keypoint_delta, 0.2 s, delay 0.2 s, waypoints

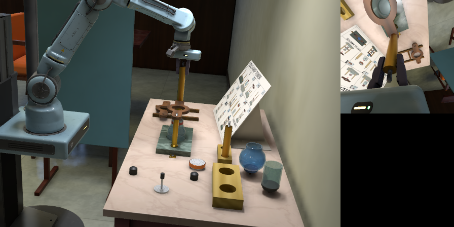R 68 431 1664, 0 100 0, -97 0 26, 25. Camera 702, 3 35 94, 100 -7 0

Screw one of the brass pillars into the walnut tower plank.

R507501509472500480527500518
